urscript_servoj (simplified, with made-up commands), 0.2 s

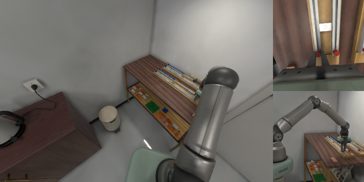R joints 10 52 -13 79 14 51 100, 629 -191 869, 0 0 -100, 80 -59 0, 17. Torso joints 536. Base. Camera 8 171 1544, 63 18 -75, 27 -96 0
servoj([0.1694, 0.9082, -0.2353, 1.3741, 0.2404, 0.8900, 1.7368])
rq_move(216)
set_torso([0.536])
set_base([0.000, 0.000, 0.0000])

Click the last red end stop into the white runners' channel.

rq_move(179)
set_base([0.000, 0.000, -0.0001])
